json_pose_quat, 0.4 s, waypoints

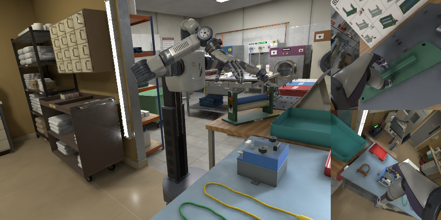R 518 -340 325, 0 0 -100, 100 0 0, 96, tips 15 -12 123, 21 106 124, 4 106 125, -13 107 122, -28 104 102. L 426 719 37, 0 0 -100, -100 3 0, 36, tips 15 -22 124, 24 -72 126, 6 -73 125, -10 -40 66, -21 -39 59. Base. Camera 912 -1178 444, -66 70 -26, 74 67 -8
{"right": {"position": [0.518, -0.340, 0.325], "rotation": [0.000, 0.707, 0.707, 0.000], "gripper": 0.096, "thumb": [0.015, -0.012, 0.123], "index": [0.021, 0.106, 0.124], "middle": [0.004, 0.106, 0.125], "ring": [-0.013, 0.107, 0.122], "little": [-0.028, 0.104, 0.102]}, "left": {"position": [0.426, 0.719, 0.037], "rotation": [0.000, 0.698, -0.716, 0.000], "gripper": 0.036, "thumb": [0.015, -0.022, 0.124], "index": [0.024, -0.072, 0.126], "middle": [0.006, -0.073, 0.125], "ring": [-0.010, -0.040, 0.066], "little": [-0.021, -0.039, 0.059]}, "base": [0.000, 0.000, 0.000]}

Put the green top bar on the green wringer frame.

{"left": {"position": [0.425, 0.720, 0.031], "rotation": [0.000, 0.698, -0.717, 0.000], "gripper": 0.034, "thumb": [0.015, -0.024, 0.124], "index": [0.024, -0.069, 0.125], "middle": [0.006, -0.070, 0.125], "ring": [-0.010, -0.041, 0.066]}}
